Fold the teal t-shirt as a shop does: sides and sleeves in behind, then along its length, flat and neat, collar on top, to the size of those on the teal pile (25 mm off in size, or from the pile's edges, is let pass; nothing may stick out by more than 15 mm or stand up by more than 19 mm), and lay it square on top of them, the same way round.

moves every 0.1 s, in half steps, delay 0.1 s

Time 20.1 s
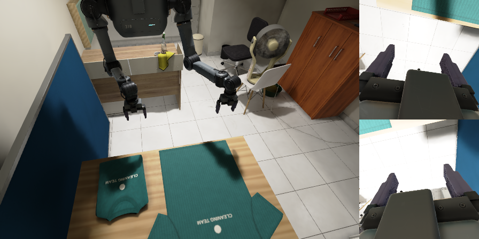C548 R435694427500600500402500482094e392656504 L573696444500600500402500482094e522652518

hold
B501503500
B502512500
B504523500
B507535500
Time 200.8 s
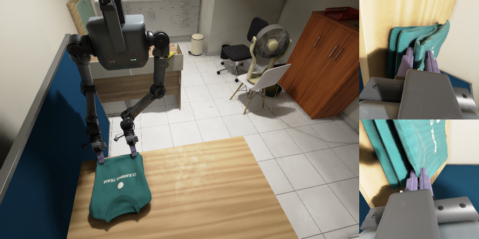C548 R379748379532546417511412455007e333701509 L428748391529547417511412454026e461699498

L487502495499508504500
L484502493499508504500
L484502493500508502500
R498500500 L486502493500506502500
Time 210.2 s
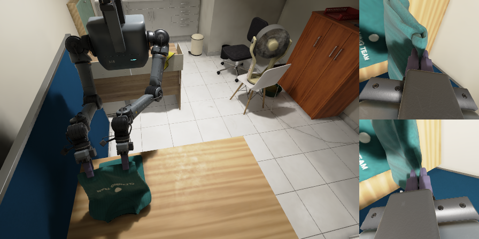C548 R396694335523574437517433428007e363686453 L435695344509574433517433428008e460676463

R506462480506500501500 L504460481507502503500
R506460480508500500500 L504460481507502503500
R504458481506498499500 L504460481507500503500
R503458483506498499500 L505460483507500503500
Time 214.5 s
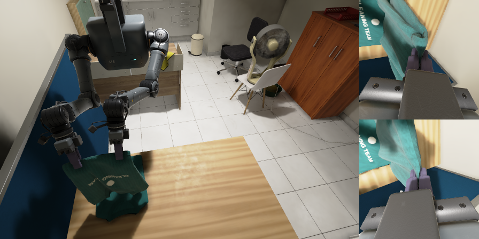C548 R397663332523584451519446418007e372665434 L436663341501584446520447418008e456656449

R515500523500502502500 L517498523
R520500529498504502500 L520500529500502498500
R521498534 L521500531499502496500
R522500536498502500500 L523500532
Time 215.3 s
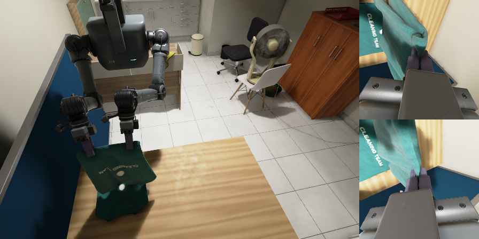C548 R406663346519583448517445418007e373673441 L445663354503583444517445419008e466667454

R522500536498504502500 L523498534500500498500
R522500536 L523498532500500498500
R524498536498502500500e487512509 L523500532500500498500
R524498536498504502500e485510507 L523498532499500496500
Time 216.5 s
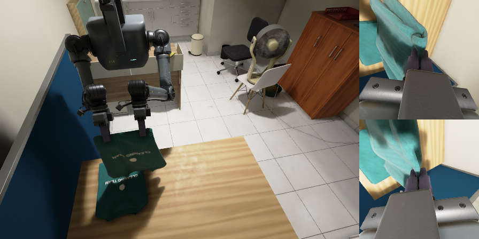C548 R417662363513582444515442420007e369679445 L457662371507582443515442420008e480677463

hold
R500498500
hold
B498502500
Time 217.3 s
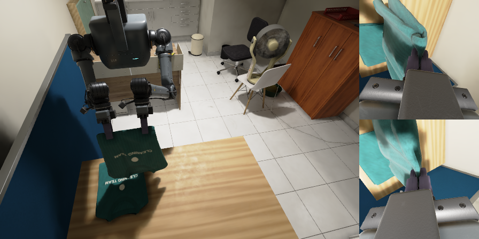C548 R421662368514582444515442420007e372679449 L460662375507582443515442420008e483677467

B466534501
B461539501
B458543500
B456546500
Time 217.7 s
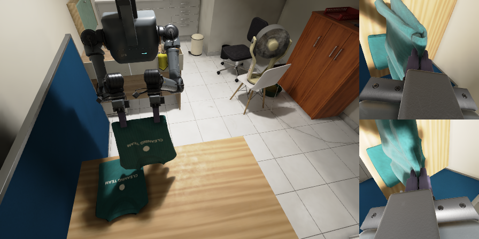C548 R434662386514582444515442420007e384679466 L473662394507582443515442420008e495677484

B455547501
B454546501
B455545500
B457543500
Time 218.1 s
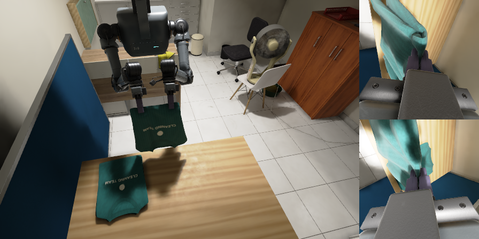C548 R452662410514582444515442420007e401679490 L491662418507582443515443420008e511677508

B461540500
B465536500
B471530500
B477523501
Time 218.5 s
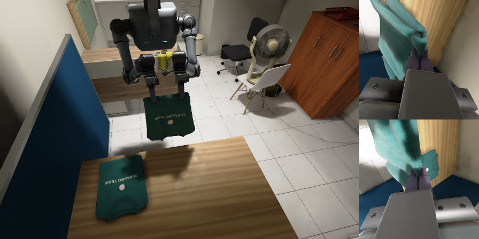C548 R466662430514582444515442420007e415679511 L505662438507582443515443420008e526677528

B484516501
B491510500
hold
hold
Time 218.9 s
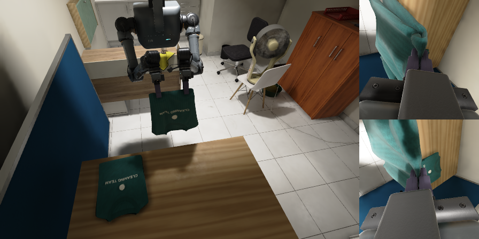C548 R471662438514582444515442420007e422679520 L510662446507582443515443420008e532677538

hold
hold
hold
hold
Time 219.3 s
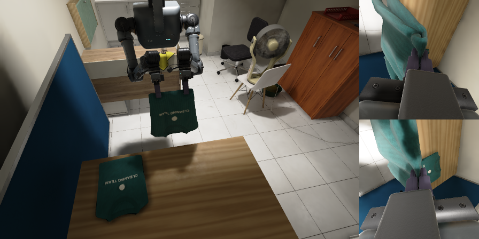C548 R471662437514582444515442420007e422679520 L510662445507582443515443420008e532677537

hold
hold
hold
hold
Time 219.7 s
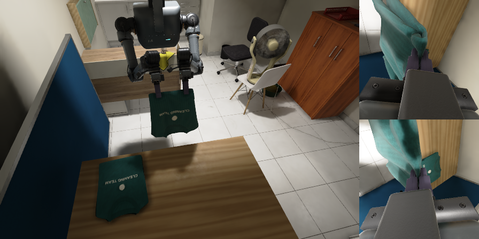C548 R471662437514582444515442420007e422679520 L510662445507582443515443420008e532677537

hold
hold
hold
hold
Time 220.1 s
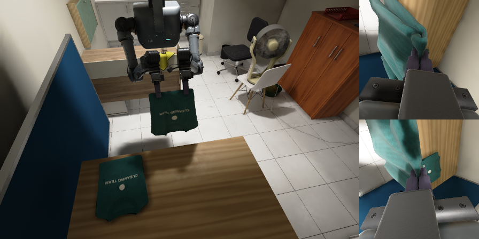C548 R471662437514582444515442420007e422679520 L510662445507582443515443420008e532677538

hold
hold
hold
hold
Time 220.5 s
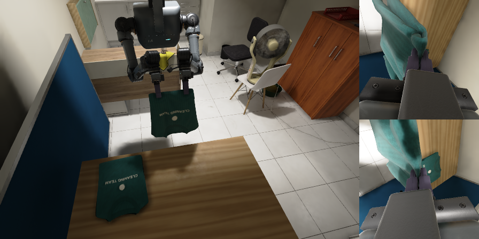C548 R471662437514582444515442420007e422679520 L510662445507582443515443420008e532677538

hold
hold
hold
hold
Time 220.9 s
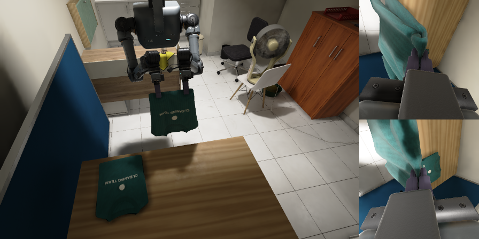C548 R471662437514582444515442420007e422679520 L510662445507582443515443420008e532677538

hold
hold
hold
hold
hold
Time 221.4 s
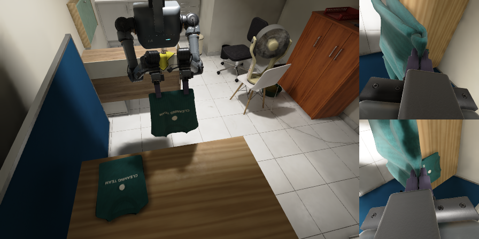C548 R471662437514582444515442420007e422679520 L510662445507582443515443420008e532677538

hold
R500500500
R500506500e500506500 L500506500e500506500
R500516500e500516500 L500516500e500516500
R500526500e500526500 L500526500e500526500
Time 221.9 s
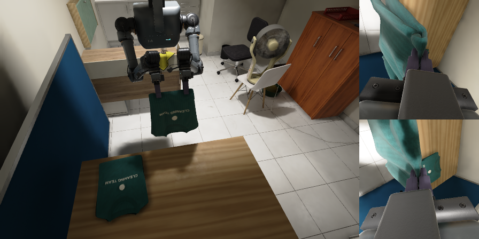C548 R471663437514582444515442420007e422680520 L510663445507582443515442420008e532677538

R500534500e500534500 L500534500e500534500
R500542500e498540502 L500542500e500540502
R500548500e496544503 L500548500e501544504
R500546500e498544502 L500546500e500544502
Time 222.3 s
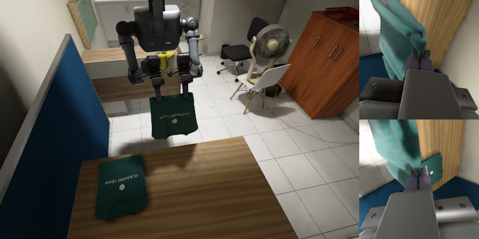C548 R471670437514582444515442420007e421687520 L510670445507582443515443420008e532685538

R500544500e500542502 L500544500e500542502
R500538500e502538500 L500536500e500538500
R500538500e500538500 L500536500e500538500
R500536500e502538500 L500536500e500538498
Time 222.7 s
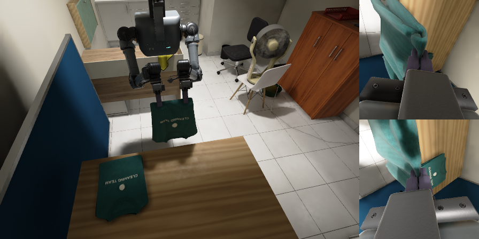C548 R471680437514582444515442420007e421696520 L510681445507582443515443420008e532694538

R500538502e500540500 L500540500e500540500
R500536500e500538498 L500538500e500538498
R500540500e500540500 L500538500e500538500
R500538500e502540500 L500538500e500538498
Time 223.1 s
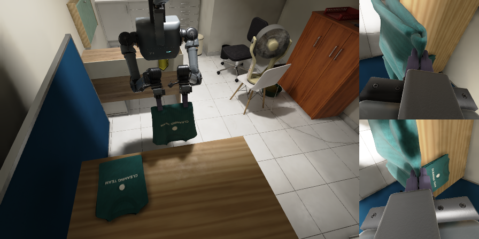C548 R471689437514582444515442420007e421705520 L510689445507582443515443420008e532703538

R500540500e502540500 L500540500e500540500
R500540500e500540500 L500540500e500540500
R500540500e500540500 L500540500e500540500
R500538500e500540500 L500538500e500540500
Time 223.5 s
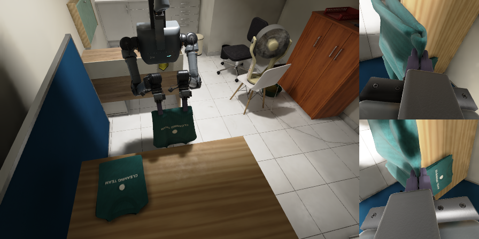C548 R471698437514582444515442420007e421714521 L510698445507582443515443420008e532712538

R500538500e502538500 L500538500e500538498
R500538500e500538500 L500538500e500538500
R500538500e500538500 L500538500e500538500
R500538500e500538498 L500536500e500538498
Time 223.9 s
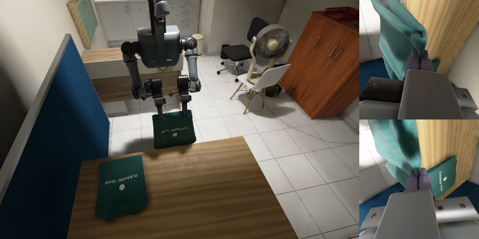C548 R471707437514582444515442420007e421723521 L510707445507582443515443420008e532721538

R500538500e502538498 L500536500e500538498
R500534500e504538497 L500534500e500538498
R500524500e505532495 L500526500e501532494
R500514500e503520495 L500516500e501520496
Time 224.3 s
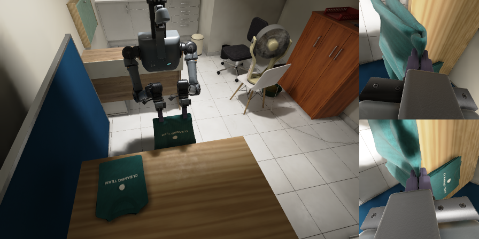C548 R471715437514582444515442420007e421732520 L510715445507582443515442420008e532729538

hold
hold
hold
hold
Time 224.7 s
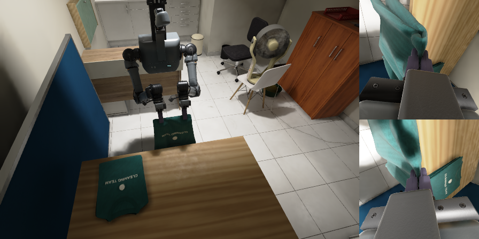C548 R471717437514582444515442420007e422734520 L510717445507582443515442420008e532732537

hold
hold
hold
B505500500
B516500500
